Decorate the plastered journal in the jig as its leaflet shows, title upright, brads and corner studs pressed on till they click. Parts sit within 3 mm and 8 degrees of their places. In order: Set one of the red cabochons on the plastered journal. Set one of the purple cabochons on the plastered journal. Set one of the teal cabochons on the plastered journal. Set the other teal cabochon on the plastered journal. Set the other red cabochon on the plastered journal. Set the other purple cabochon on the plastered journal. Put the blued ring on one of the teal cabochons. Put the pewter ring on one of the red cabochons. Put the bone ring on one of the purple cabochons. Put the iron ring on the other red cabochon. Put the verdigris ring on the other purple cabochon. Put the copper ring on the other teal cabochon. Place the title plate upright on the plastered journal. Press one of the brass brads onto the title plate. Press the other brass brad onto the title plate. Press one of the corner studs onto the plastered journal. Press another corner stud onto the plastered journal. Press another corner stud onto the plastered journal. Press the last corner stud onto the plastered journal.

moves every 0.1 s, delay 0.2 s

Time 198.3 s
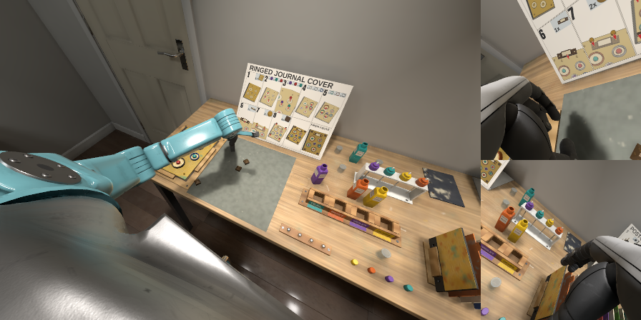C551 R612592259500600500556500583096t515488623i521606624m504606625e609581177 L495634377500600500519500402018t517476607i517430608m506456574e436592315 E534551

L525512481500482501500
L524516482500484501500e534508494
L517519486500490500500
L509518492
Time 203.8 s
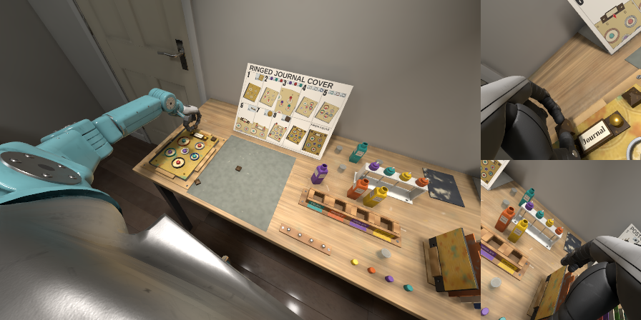C551 R612592259500600500556500583096t515488623i521606624m504606625e609581177 L445635409500600500458500409007t519469607i520439609m506455563e414572321 E534551

L488509508
hold
hold
hold
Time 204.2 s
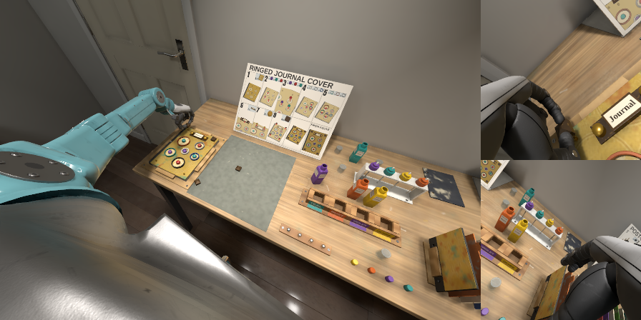C551 R612592259500600500556500583096t515488623i521606624m504606625e609581177 L439638413501600500455500411007t519469607i520439609m506455563e420573324 E534551

hold
hold
L499504500500498500500
L498509499500496500500
L498511499500496500500
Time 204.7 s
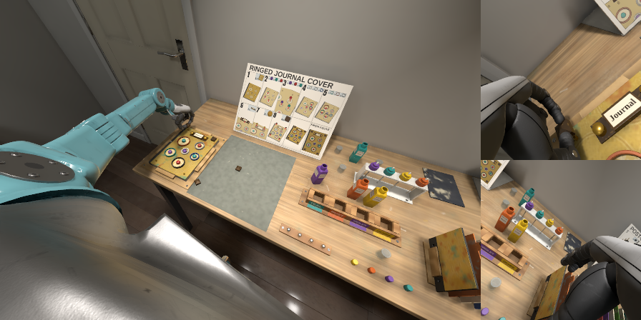C551 R612592259500600500556500583096t515488623i521606624m504606625e609581177 L439638413500600500455500411007t519469607i520439609m506455563e420573324 E534551

L499510500500497500500
L499510500
L500509500
L500505500
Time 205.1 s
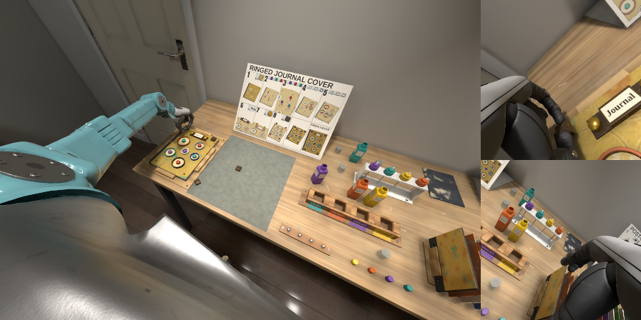C551 R612592259500600500556500583096t515488623i521606624m504606625e609581177 L438643413500600500460500409007t519469607i520439609m506455563e421575324 E534551

Lt503484491i502518488
hold
hold
L500505500
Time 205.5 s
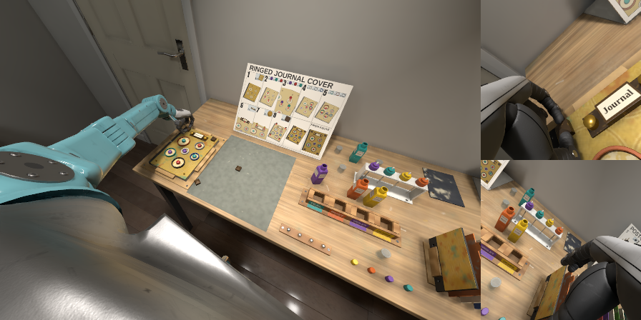C551 R611592257500600500555500583096t515488623i521606624m504606625e610580175 L435644408500600500461500408007t520469607i518439609m506455563e421575319 E534551

L500509499
L500512499
L500515499
Lt499484492i504518490
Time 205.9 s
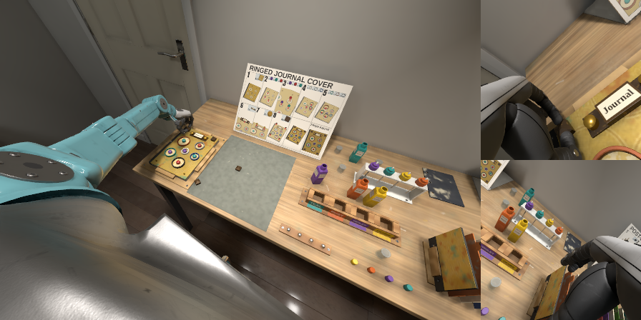C551 R611592257500600500555500583096t515488623i521606624m504606625e610580175 L435644409501600501461501408007t520469607i518439609m506455563e422575320 E534551

L500513499499500501500
L499509499
L499505499
L499501499
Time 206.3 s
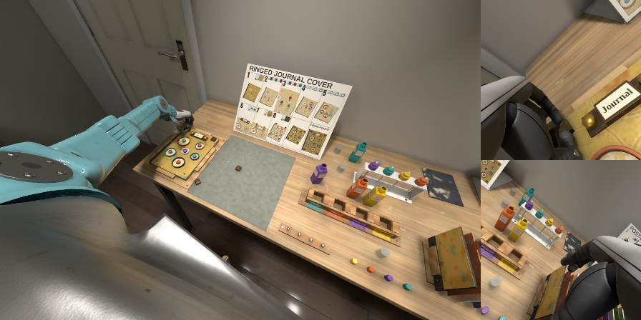C551 R611592257500600500555500583096t515488623i521606624m504606625e610581176 L435645409500600501461501408008t520469606i518439608m506455563e423575321 E534551

L500498499
L500498499
hold
hold
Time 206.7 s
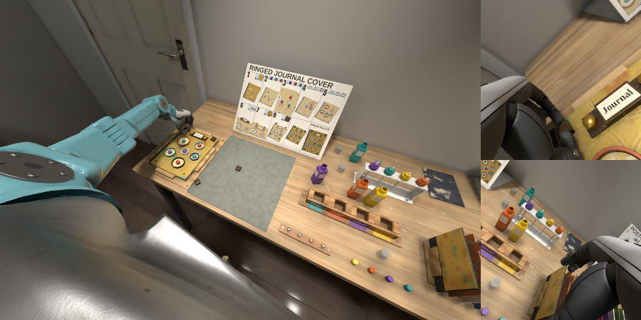C551 R611592257500600500555500584096t515488623i521606624m504606625e610580175 L435644408500600500461499408007t520469607i518439609m506455563e421575319 E534551

Lt500488494i503514492
Lt500496498i501505498
Lt500501500i500499500
Lt500502500
Lt500503501i500498500
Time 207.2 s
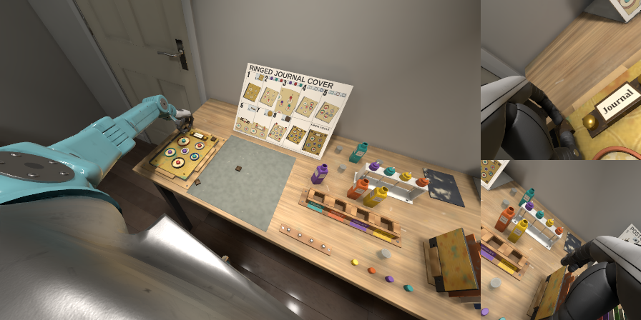C551 R612592259500600500556500583096t515488623i521606624m504606625e609581176 L438644413500600500460500408008t520469607i518439610m506455563e422575324 E534551

Lt500503500i500498499
Lt499505500i499494499m500500502
Lt498503499i499493498m500501506
Lt498501499i500496499m500502507
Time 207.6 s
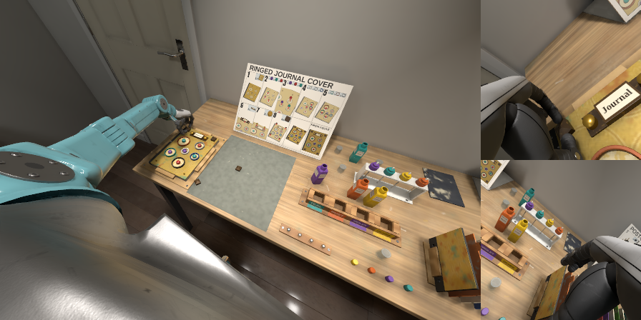C551 R612592259500600500556500583096t515488623i521606624m504606625e609581177 L438644413500600500460500408014t520473607i517434609m506455563e422575324 E534551

Li500500499m500501507
Lm500500506
hold
Lt499500500
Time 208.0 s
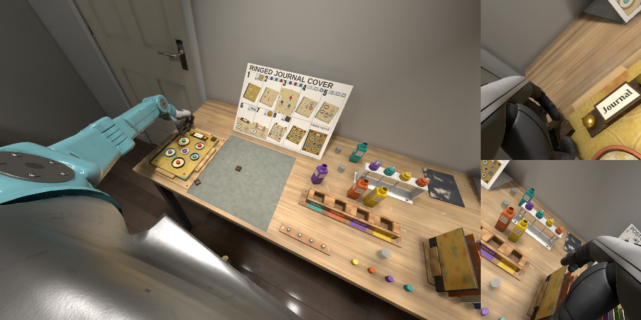C551 R612592259500600500556500583096t515488623i521606624m504606625e609581177 L438644413500600500460500408016t518475606i517431608m506457572e422575324 E534551

hold
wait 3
L499500501
hold
hold
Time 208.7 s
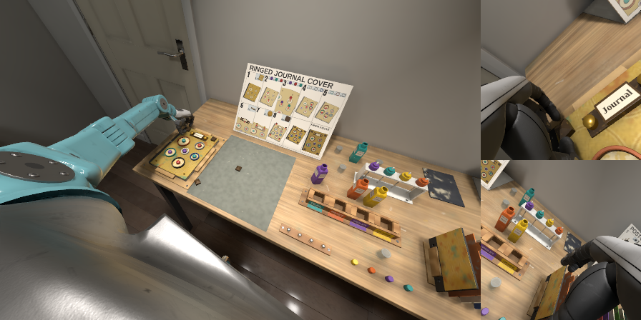C551 R612592259500600500556500583096t515488623i521606624m504606625e609581177 L438644413500600500460500408016t517475606i517431608m506457574e422575324 E534551

hold
L500500500500498500500
L501501499500496500500
L501501499500495500500
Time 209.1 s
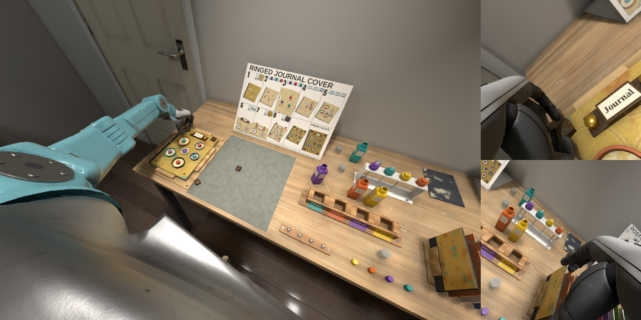C551 R612592259500600500556500583096t515488623i521606624m504606625e609581177 L438644413500600500461500408016t517475606i517431608m506457574e422575324 E534551

L501501500500496500500
hold
L500501500500499500500
hold
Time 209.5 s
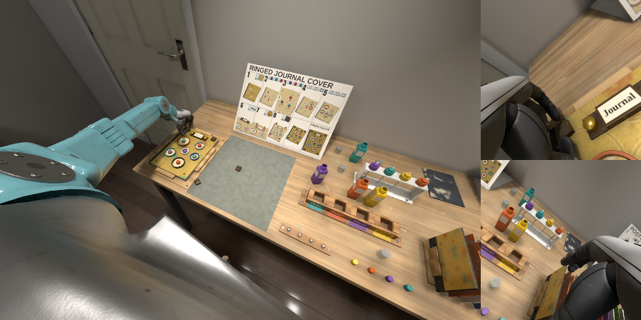C551 R612592259500600500556500583096t515488623i521606624m504606625e609581177 L438645413500600500466500406016t517475606i517431608m506457574e421575323 E534551

Lt501495500i501505500
hold
Li500505500
Lt500498500i500505500
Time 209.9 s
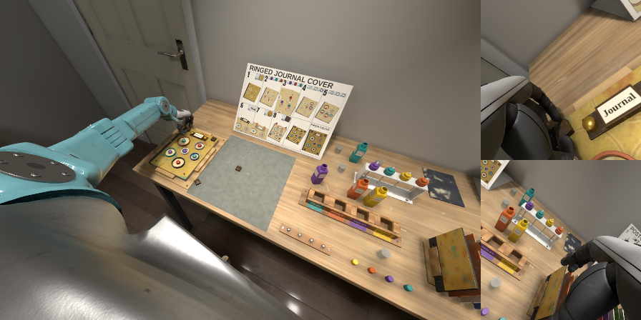C551 R612592259500600500556500583096t515488623i521606624m504606625e609581177 L438645413500600500466500406011t518471606i518435608m506457574e421576323 E534551

Li501505500
Lt499503500i500501500
Lt500496498i501505497m500500499
Lt501489495i502510494m500500497
Lt502485493i503514492
Lm500500497
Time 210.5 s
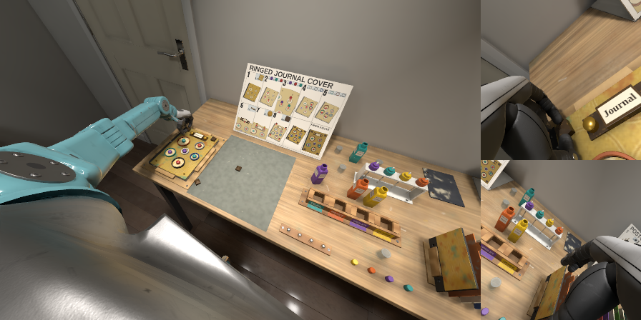C551 R612592259500600500556500583096t515488623i521606624m504606625e609581177 L438645413500600500466500406007t517470606i518439608m506457573e421576323 E534551

L501500500500501500500t501484492i502517491m500500497
L501500500500504500500m500500497
L501500500500505500500m500500497
L501501499500506500500m500500497
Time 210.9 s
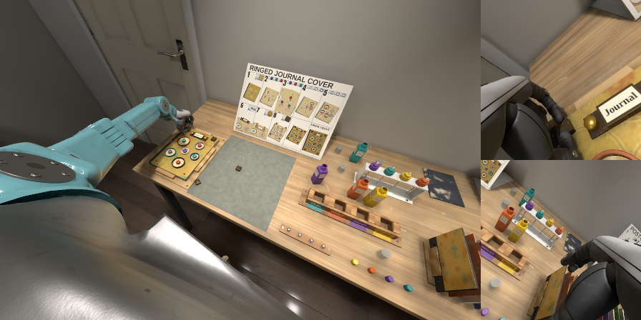C551 R612592259500600500556500583096t515488623i521606624m504606625e609581177 L438645413500600500465500406006t518469606i521439608m506456569e422575323 E534551

L501501499500506500500
L501501500500506500500m500500497
L501501500500506500500
L501501500500506500500
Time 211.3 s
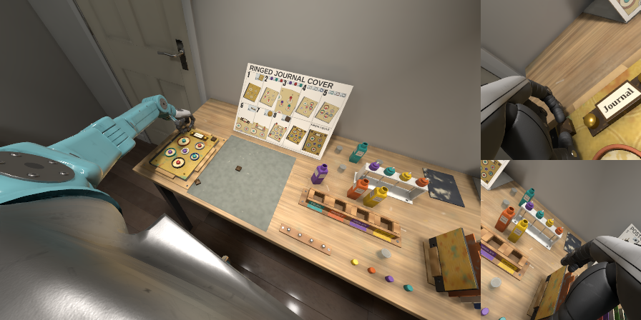C551 R612592259500600500556500583096t515488623i521606624m504606625e609581177 L438644413500600500458500409006t518469607i522439609m506456566e423575324 E534551

L501501500500505500500t502485491i499517489m500499499
L501501500500505500500
L501501500500504500500
hold
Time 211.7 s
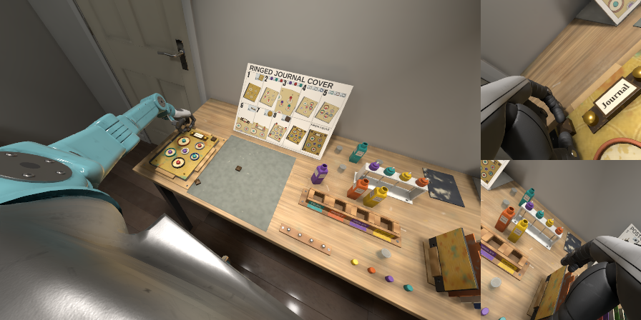C551 R612592259500600500556500583096t515488623i521606624m504606625e609581177 L438644413500600500451500413006t518469607i521439609m506456563e426574326 E534551

hold
hold
L500501500500499500500
L501501500500497500500
L500501500500496500500
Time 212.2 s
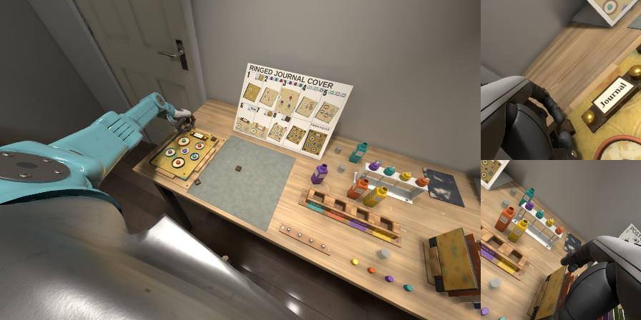C551 R612592259500600500556500583096t515488623i521606624m504606625e609581177 L438644413500600500448500414007t518469607i520439609m506455563e426574326 E534551

L500501499500496500500
L500501500500496500500
L500501500500496500500
L500499500
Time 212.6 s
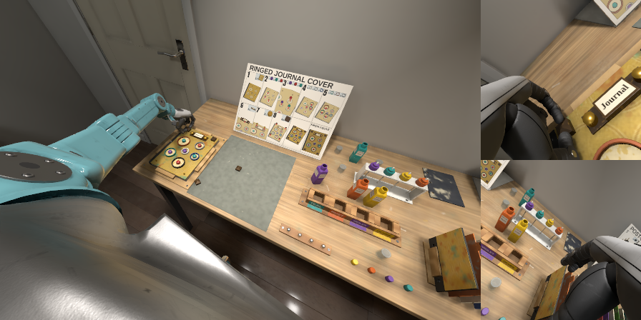C551 R612592259500600500556500583096t515488623i521606624m504606625e609581177 L438644413500600500453500412007t518469607i520439609m506455563e424575325 E534551

L500498500
hold
hold
hold
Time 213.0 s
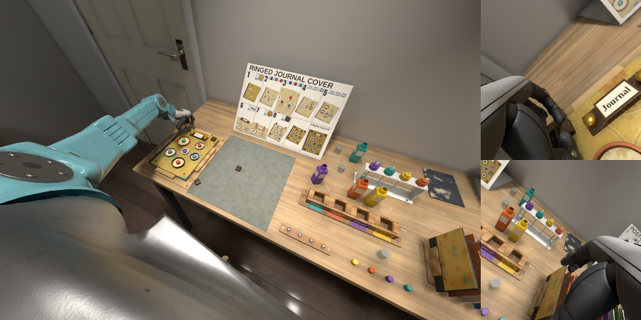C551 R612592259500600500556500583096t515488623i521606624m504606625e609581177 L438644413500600500455500410007t518469607i520439609m506455563e423575324 E534551

L501501500
L501503500t502488495i501514492
Lt501496498i500505498
Lt500501500i500499500
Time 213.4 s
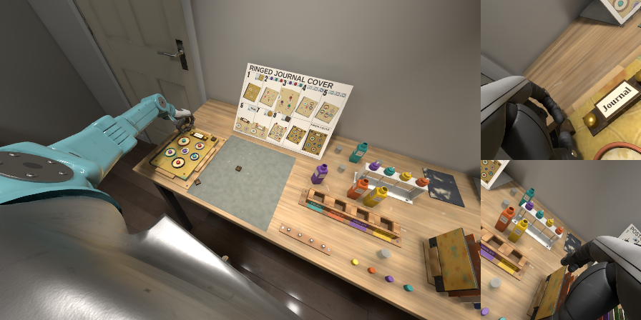C551 R612592259500600500556500583096t515488623i521606624m504606625e609581177 L438644413500600500455500411007t518469607i520439609m506455563e424575325 E534551

hold
Lt500503500i500498500
L500502499t500503500i500497500
Lt500504500i500497500
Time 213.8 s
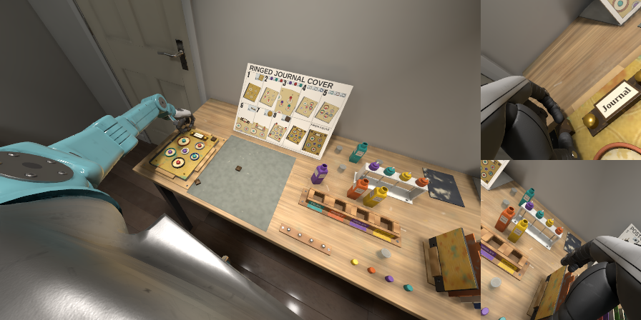C551 R612592259500600500556500583096t515488623i521606624m504606625e609581177 L438645413500600500455500411009t518470606i520437609m506455563e424575325 E534551

Lt500502500i500497500m500500501
Lt500499500i499499499m500501505
L499501501i498500499m500500506
Lt499497500i498504499m500501509
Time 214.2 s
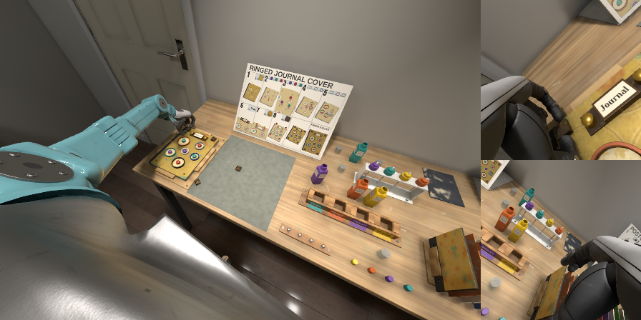C551 R612592259500600500556500583096t515488623i521606624m504606625e609581177 L438645413500600500455500411013t518473606i520434609m506456565e424575324 E534551

L500501500t499495500i499505500
Li500505500
Lt500500499i500501500
Lt501496498i501506497m500499499
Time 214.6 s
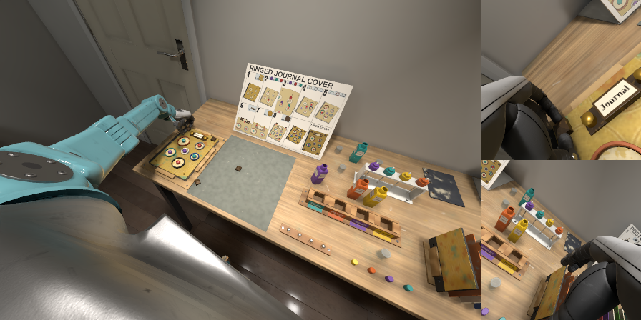C551 R612592259500600500556500583096t515488623i521606624m504606625e609581177 L438645413500600500455500411007t517469607i518437608m507457573e424575325 E534551

Lt501490495i502511494m500500497
Lt502485493i503515491m500500497
Lm500500497
Lt501484492i503516491m500500497
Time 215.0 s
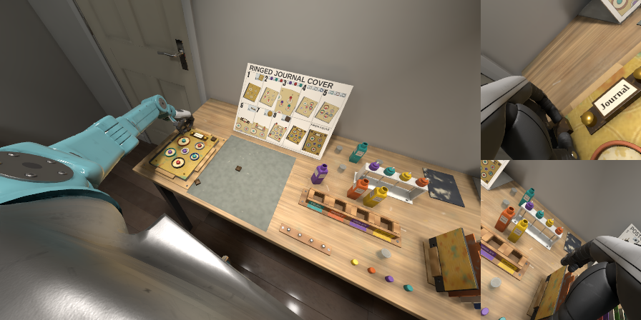C551 R612592259500600500556500583096t515488623i521606624m504606625e609581177 L438645413500600500455500411007t518469606i518438608m507457571e424575325 E534551

Lt501484492m500500497
Lm500500497
hold
L502497500t503484492m500500497
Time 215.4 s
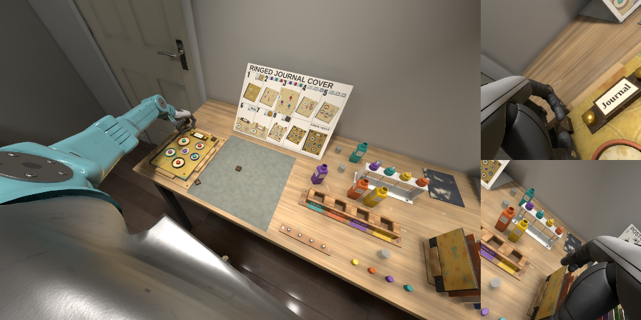C551 R612592259500600500556500583096t515488623i521606624m504606625e609581177 L438645413500600500455500410006t517468607i525439608m507457567e424575325 E534551

L502492500
L502487499
L501484499t504484491i496516490m500499498
L499487500
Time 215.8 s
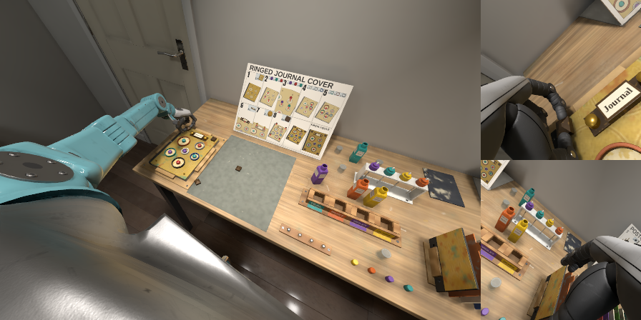C551 R612592259500600500556500583096t515488623i521606624m504606625e609581176 L439642413500600500455500411006t517468607i526439608m507457565e422574324 E534551

L500493500
Li503516491m500499499
hold
hold
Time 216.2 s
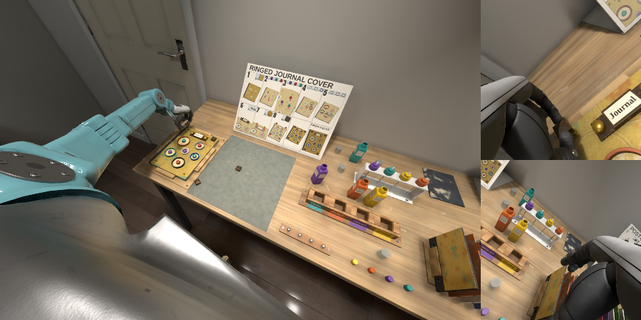C551 R612592259500600500556500583096t515488623i521606624m504606625e609581177 L438639413500600500455500411007t519468607i520439608m507455563e419573323 E534551

L500503500500502500500i494516489
L500506501500504500500
L500508501500506500500
L500507501500506500500t504484490i501516490
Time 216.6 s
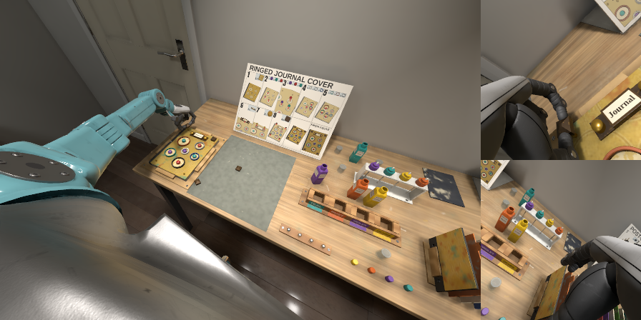C551 R612592259500600500556500583096t515488623i521606624m504606625e609581177 L438640413500600500453500412007t518469607i520439609m507455562e421574324 E534551

L500507500500505500500t503483490i503515491
L500508500500504500500
L500509500i499516490
L500509500
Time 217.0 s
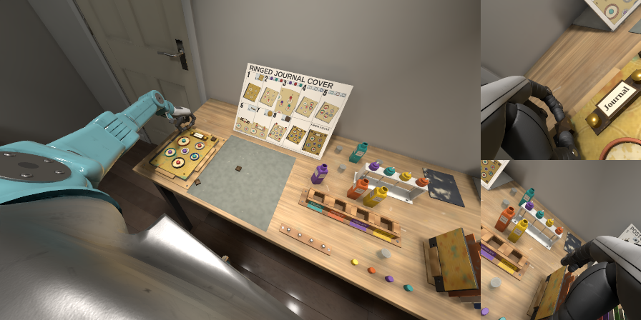C551 R612592259500600500556500583096t515488623i521606624m504606625e609581177 L438643413500600500446500416007t519468607i523439609m507455562e426573327 E534551

L500506500
hold
hold
hold
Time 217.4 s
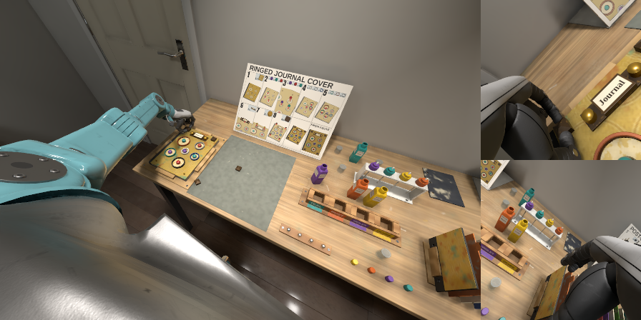C551 R611592257500600500555500583096t515488623i521606624m504606625e610580175 L435645408501600500447501415007t519469607i518439608m507455562e428572323 E534551

Lt501491496i501508496
Lt500499500i500501500
Lt500501500i500499500
Lt500502500i500498500
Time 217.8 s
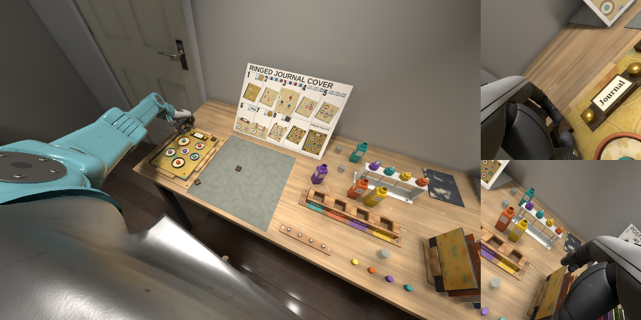C551 R611592257500600500555500583096t515488623i521606624m504606625e610580175 L435645409501600500447501415008t520469607i518439608m507455562e428572323 E534551

Lt500503501i500498500
Lt500503501i500497500
Lt499505500i500494499m500501504
Lt498505500i499495499m500502507
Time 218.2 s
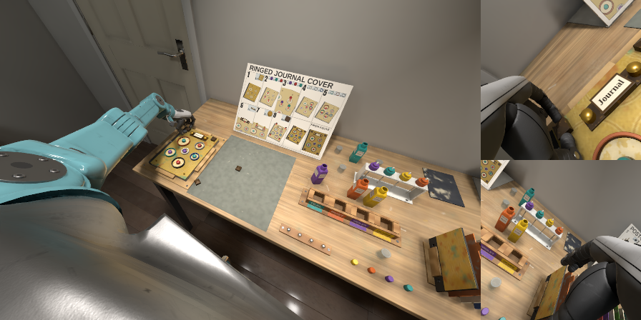C551 R612592259500600500556500583096t515488623i521606624m504606625e609581177 L438645413500600500446500416012t520472607i518436608m507455562e430573328 E534551

Lt497504500i499498500m500501508
Lt498500499m500500506
L500499500m500500505
L500497500t500498499
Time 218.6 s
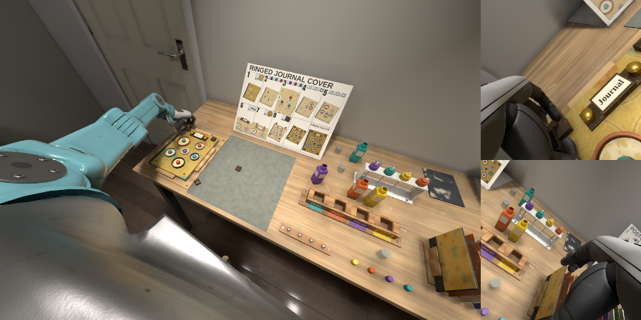C551 R612592259500600500556500583096t515488623i521606624m504606625e609581177 L438646413500600500446500416017t517476607i517432608m507456571e430573328 E534551

L500497500t501495500i501505500
hold
Li501506500
Lt500498500i500505500
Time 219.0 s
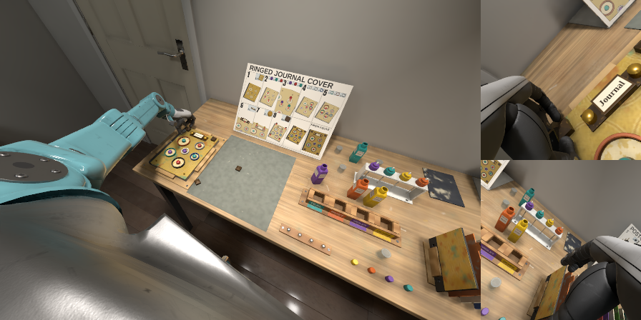C551 R612592259500600500556500583096t515488623i521606624m504606625e609581177 L438645413500600500446500416011t517472607i518435608m507457574e428573328 E534551

Lt500498500i500505500
Lt500500499i501503498
Lt501493496i502508495m500500498
Lt501487493i503513491m500500497
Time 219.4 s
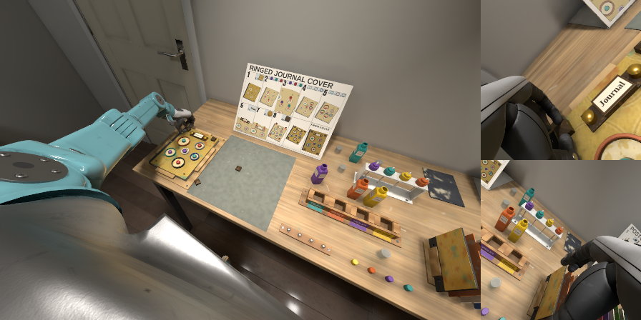C551 R612592259500600500556500583096t515488623i521606624m504606625e609581177 L438645413500600500446500416008t517471607i518439609m507457574e428573328 E534551

Lt501486493i502514491m500500497
Lt501484492i502517491m500500497
Lm500500497
Lm500500497
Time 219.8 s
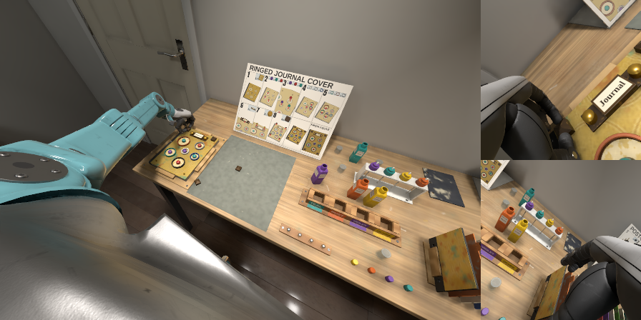C551 R612592259500600500556500583096t515488623i521606624m504606625e609581177 L438645413500600500446500416007t518470607i518439608m507457570e428573328 E534551

Lt502485492m500500497
hold
Li500517489m500500497
L501500499500499500500
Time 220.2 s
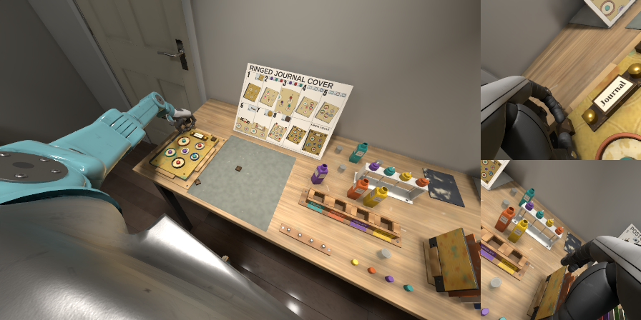C551 R612592259500600500556500583096t515488623i521606624m504606625e609581177 L438645413500600500446500416006t517469607i522439609m507456567e428573328 E534551

L501500499500498500500
L500501500500497500500m500499498
L500501500500497500500
L500501500500498500500
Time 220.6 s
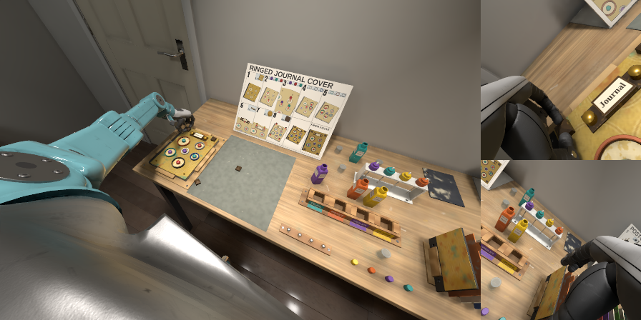C551 R612592259500600500556500583096t515488623i521606624m504606625e609581177 L438644413500600500448500414007t518469607i518439609m507456564e427574327 E534551

L500501500500498500500
L500501500500498500500
hold
L500501500500499500500
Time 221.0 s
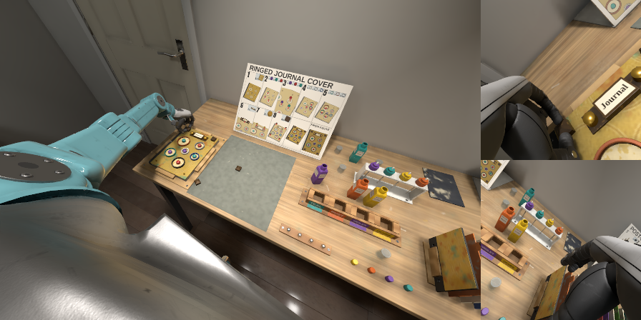C551 R612592259500600500556500583096t515488623i521606624m504606625e609581177 L438644413500600500451500413007t518469607i518439609m507455563e426574326 E534551

hold
hold
L500501500500501500500
L500501500500502500500
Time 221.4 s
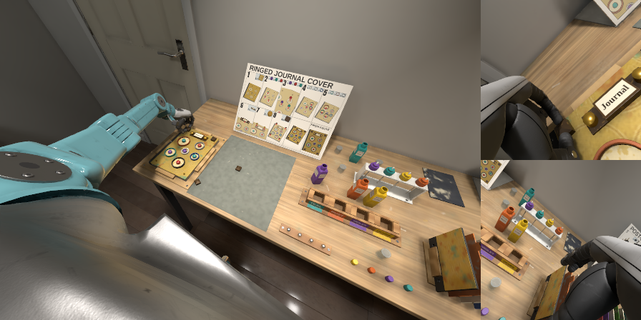C551 R612592259500600500556500583096t515488623i521606624m504606625e609581177 L438644413500600500452500412007t518469607i518439609m507455563e425574326 E534551

L500501500500503500500
hold
L500501500500502500500
L500500500500503500500
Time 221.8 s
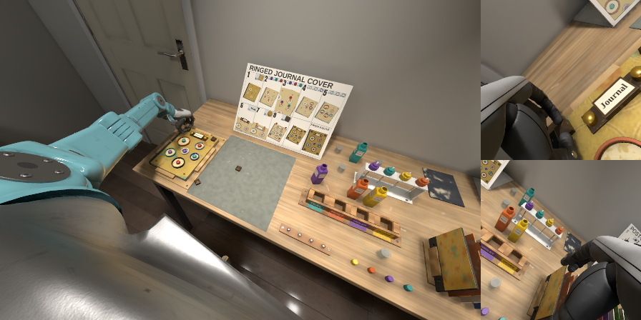C551 R611592257500600500555500583096t515488623i521606624m504606625e610580175 L435644408500600500451500413007t518469607i518439609m507455563e425573322 E534551

L500500500500503500500
L500501500500502500500
L500501500500502500500
L500500500500502500500
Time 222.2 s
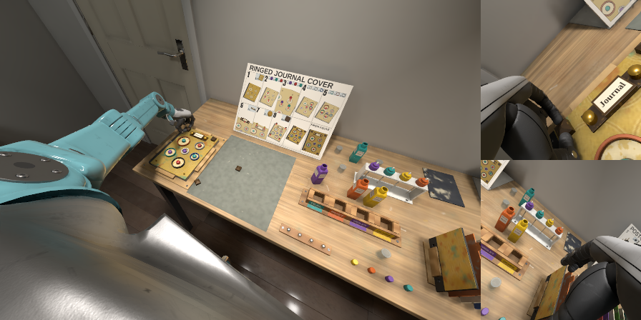C551 R612592259500600500556500583096t515488623i521606624m504606625e609581177 L438644413500600500446500416007t518469607i518439609m507455563e428573328 E534551

hold
hold
L500504500
L500508500
